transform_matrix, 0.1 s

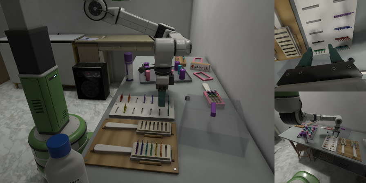R 678 -280 918, 0 -1 -100, 0 100 -1, 54. Base. Camera 690 -987 1314, -15 88 -45, 99 15 -3
matrix: -1.000 0.001 0.002 0.678 0.001 1.000 -0.006 -0.280 -0.002 -0.006 -1.000 0.918; gripper: 0.054
base: 0.000 0.000 0.000

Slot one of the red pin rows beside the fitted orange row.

matrix: -1.000 0.001 -0.003 0.676 0.001 1.000 0.000 -0.226 0.003 0.000 -1.000 0.916
